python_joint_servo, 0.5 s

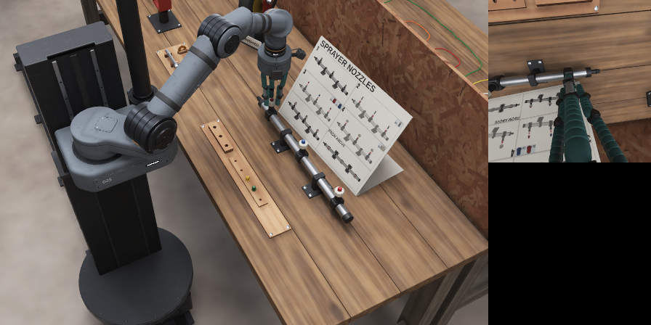R joints -47 -61 53 66 -20 73 142, 16 559 119, 0 -1 -100, -80 -60 0, 26. Torso joints 790. Base. Camera 1163 -137 1426, -56 29 -77, 46 89 0
arm.servo_j([-0.826, -1.071, 0.917, 1.149, -0.354, 1.276, 2.472])
arm.gripper.move(0.026)
torso.move(0.790)
base.move(0.000, 0.000, 0.000)

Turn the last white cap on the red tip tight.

arm.servo_j([-0.822, -1.076, 0.921, 1.140, -0.359, 1.284, 2.823])
arm.gripper.move(0.036)
